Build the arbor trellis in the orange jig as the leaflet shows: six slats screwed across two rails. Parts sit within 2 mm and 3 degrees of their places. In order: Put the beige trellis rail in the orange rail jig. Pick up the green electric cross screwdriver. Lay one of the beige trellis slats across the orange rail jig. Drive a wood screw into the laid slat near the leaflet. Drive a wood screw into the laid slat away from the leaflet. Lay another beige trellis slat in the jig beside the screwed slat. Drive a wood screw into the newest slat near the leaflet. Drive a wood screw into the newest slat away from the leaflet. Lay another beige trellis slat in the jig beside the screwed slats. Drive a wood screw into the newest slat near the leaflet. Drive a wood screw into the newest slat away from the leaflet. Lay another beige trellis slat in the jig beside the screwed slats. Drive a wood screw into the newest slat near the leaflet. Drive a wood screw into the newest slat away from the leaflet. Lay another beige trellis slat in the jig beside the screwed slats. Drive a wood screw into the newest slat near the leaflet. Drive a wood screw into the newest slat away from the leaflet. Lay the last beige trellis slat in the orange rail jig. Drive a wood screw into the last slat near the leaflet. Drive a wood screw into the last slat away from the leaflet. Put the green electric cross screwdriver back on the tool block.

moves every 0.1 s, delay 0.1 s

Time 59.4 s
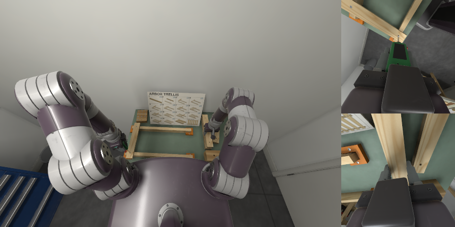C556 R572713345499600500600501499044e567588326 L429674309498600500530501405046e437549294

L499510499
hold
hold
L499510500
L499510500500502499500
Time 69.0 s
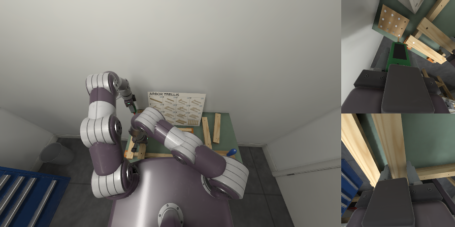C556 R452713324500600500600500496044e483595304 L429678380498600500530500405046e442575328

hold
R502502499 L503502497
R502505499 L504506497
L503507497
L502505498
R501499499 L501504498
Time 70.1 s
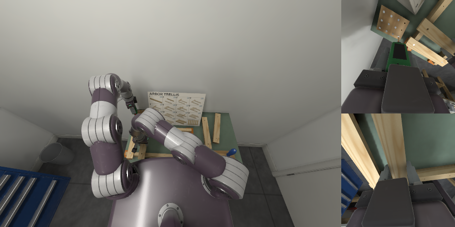C556 R452715324500600500600500496044e483597304 L430683380498600501530501405046e442577330

hold
L501501497
L502493497
L502484498
L501474499
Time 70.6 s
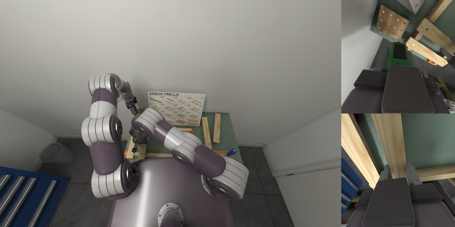C556 R453715324500600500600500496044e483597304 L430683379498600500530501405046e442577329

L502472498
L503474497
L506478496
L514482490
L523484482
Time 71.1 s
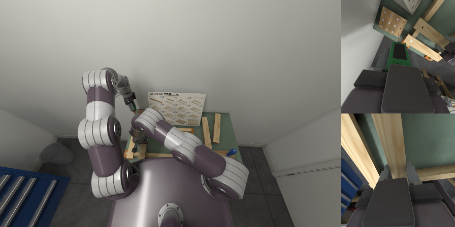C556 R453714324500600500600500496044e483597304 L431670379498600500530501405046e443569325

R501499499 L530486473
L533488467499501499500
L531492467
L527497470
L520503478
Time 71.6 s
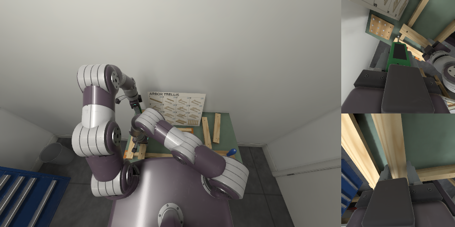C556 R452715324500600500600500496044e483597304 L445665366499600500529501404046e451558316

L514505486
L508503493
L503500497
hold
hold
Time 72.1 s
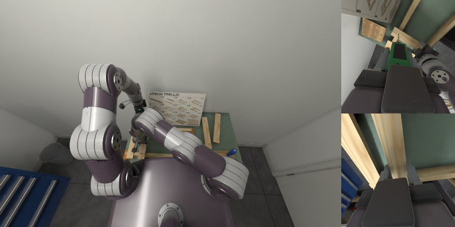C556 R452715324500600500600500496044e483597304 L451667360499600500529500404046e454556314

R501497499
hold
hold
R501500499
R501501499
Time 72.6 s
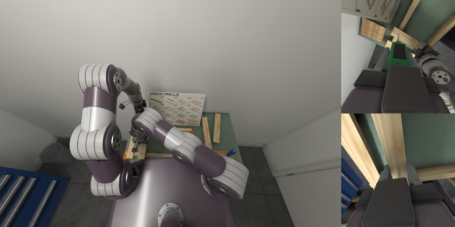C556 R452714324500600500600500496044e483596304 L451667360499600500529500404046e454556314

R501500499
hold
hold
R501497499
R501496499
R501498499
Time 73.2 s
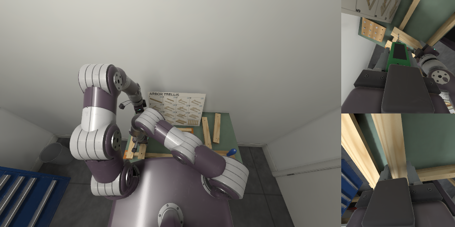C556 R452714324500600500600500496044e483597304 L451667360499600500529500404046e454556314

R501500499
R501501499
hold
hold
hold
R501497499
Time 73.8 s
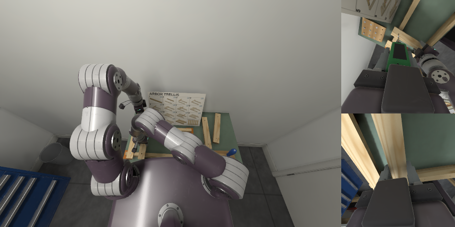C556 R452715324500600500600500496044e483597304 L451667360499600500529500404046e454556314

R501496499
R501498499
R501500499
hold
hold
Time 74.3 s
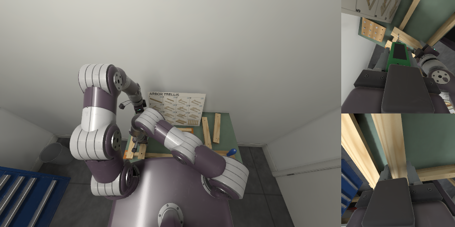C556 R453714324500600500600500496044e483597304 L451667360499600500529500404046e454556314

R501499499
hold
hold
hold
R501500499
hold
R501499499
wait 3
L502500499
L502502499
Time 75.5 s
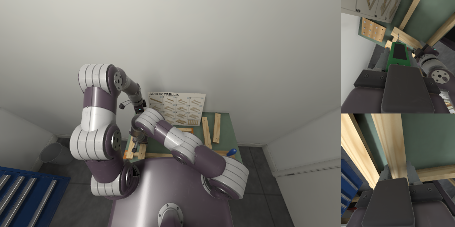C556 R453715324500600500600500496044e483597304 L451667360499600500529500404046e454556314

L501504499
L501504499
L501504499
L501504499
L501504499
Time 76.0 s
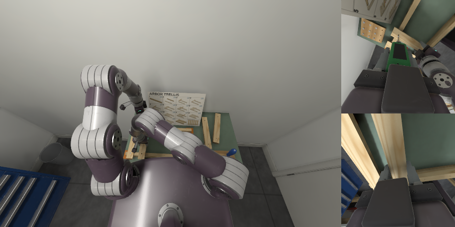C556 R453715324500600500600500496044e483597304 L452670360499600500529500404046e454558315

L501503499
L501502499
hold
hold
hold
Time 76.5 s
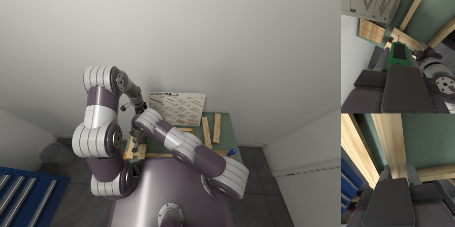C556 R453715324500600500600500496044e483597304 L451672360499600500529500404046e454559317

L501499499
L501501499
L501503499
L501503499
L501504498
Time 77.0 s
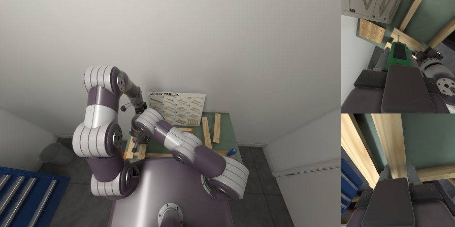C556 R452715324500600500600500496044e483597304 L451673360499600500529500404046e454560317

hold
hold
L501503498
hold
hold
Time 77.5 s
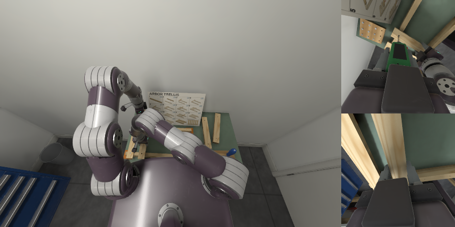C556 R452715324500600500600500496044e483597305 L451673361499600500529500404046e454560318

hold
hold
hold
L502503497
L503503496
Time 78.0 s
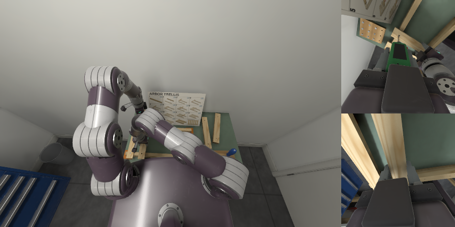C556 R452715324500600500600500496044e483597305 L451673360498600500529500404046e454560318

L503503495
L502503495
hold
hold
R500499500
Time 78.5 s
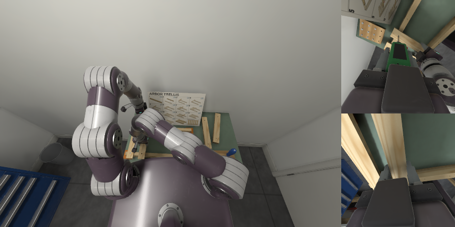C556 R452715324500600500600500496044e482597305 L452673360499600500529501404046e454560317

hold
hold
hold
hold
L501495498
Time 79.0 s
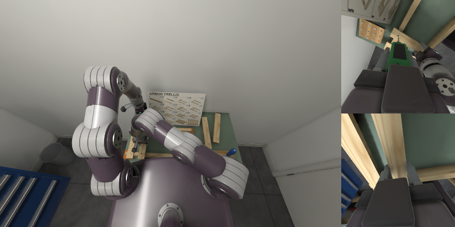C556 R452715324500600500600500496044e483597305 L452673359499600500529500404046e454560317

L502489498
L502483498
L501482498
L501483499
L501484499
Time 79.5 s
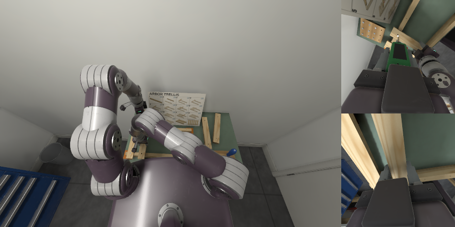C556 R452715324500600500600500496044e483597304 L452668359499600500529500404046e454557314

L501485499
L501486499
L502490499
hold
hold
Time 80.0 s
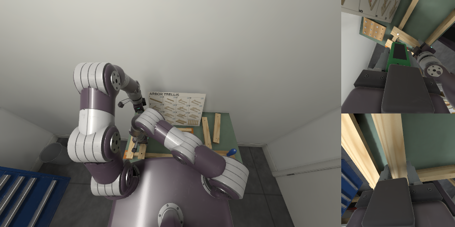C556 R452715324500600500600500496044e483597304 L452662359499600500529500404046e454553311

hold
hold
R501498499500498501500
R501497499500497501500
R500498499501499501500
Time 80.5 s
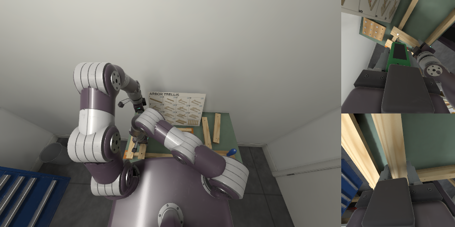C556 R453715324500600500600500497044e483597304 L452662359499600500529500404046e454553311

R499499499501502501500
hold
hold
hold
R501498499
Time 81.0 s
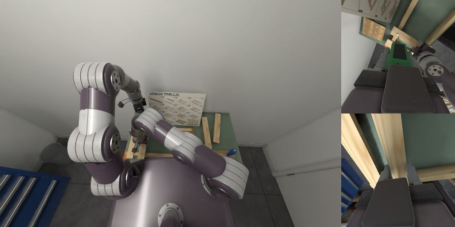C556 R452715324499600500600501496044e483596304 L452662359499600500529500404046e455553311

R501497499
R501499499
R501501499
hold
hold
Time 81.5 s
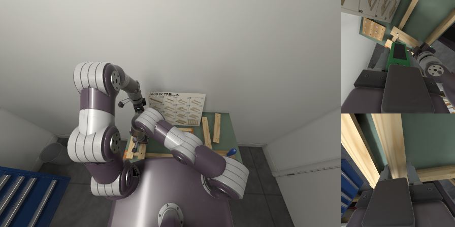C556 R452715324499600501600501496044e483596304 L452662359499600500529500404046e454553311

hold
R501497499
R501496499
R501498499
R501501499
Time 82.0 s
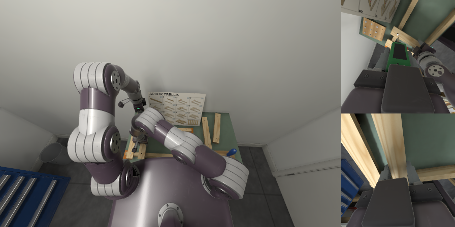C556 R452714324499600500600501496044e483596304 L452662359499600500529500404046e454553311

hold
hold
hold
L500505500
L499511501501499500500
L499513501
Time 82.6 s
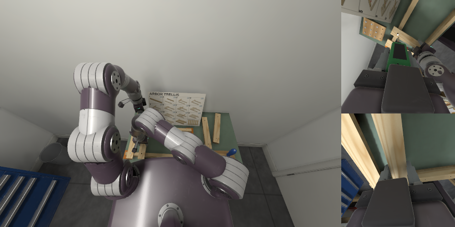C556 R452715324499600500600501496044e483597304 L452663359499600500529500404046e454554312

L500510501
L501505499500500501500
hold
hold
hold
